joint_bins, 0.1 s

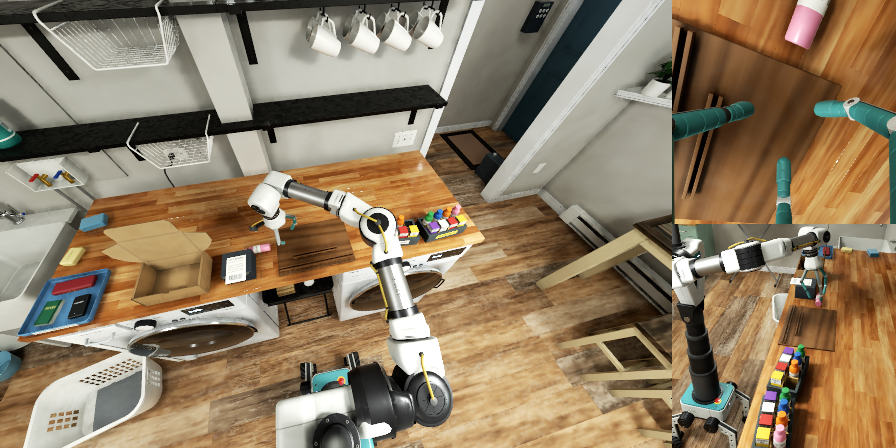R joints 110 3 -103 62 -80 83 -118, 632 110 1137, 23 -3 -97, 97 -8 23, 67, tips 0 -40 199, 35 20 199, -35 20 199. Torso joints 418. Camera 60 -18 1935, 58 -10 -80, -18 -98 0

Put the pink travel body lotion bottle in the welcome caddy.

125 115 128 111 129 128 119 99 128 128 128 128 128 128 128 128 128 128
